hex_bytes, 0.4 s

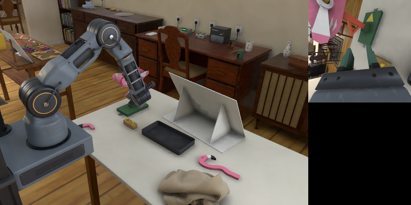R -98 621 1196, -24 51 83, 78 61 -15, 35. Base. Camera 1556, 0 47 88, 100 -1 0

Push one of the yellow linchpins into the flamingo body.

6D68877A773867F4FC9FB800800800
